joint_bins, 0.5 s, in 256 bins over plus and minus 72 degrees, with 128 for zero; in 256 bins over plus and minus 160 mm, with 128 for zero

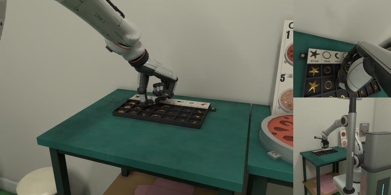R joints -13 19 99 -43 37 50, 720 103 867, 3 6 -100, 93 -36 1, 0, tips 25 51 155, 26 82 157, 9 63 92, -14 60 82, -31 59 74. Torso joints 374. Base. Camera 16 -345 1198, 78 53 -34, 56 -83 -2

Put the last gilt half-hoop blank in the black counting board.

128 128 128 129 127 127 0 128 126 129 127 129 128 128 128 130 128 127 130 128 127 130 128 128 128 128
